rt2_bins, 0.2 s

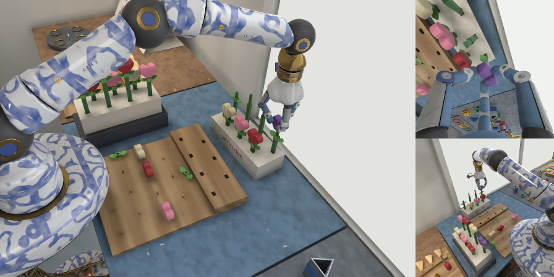R 673 -115 182, 2 0 -100, 51 -86 1, 27, tips 0 -21 146, 20 11 147, -18 10 146. Base. Camera 129 -568 792, 40 58 -71, 84 -54 4

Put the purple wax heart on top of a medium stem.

0 128 128 121 128 128 128 214 128 129 128 126 128 128 128 127 128 128 128 128
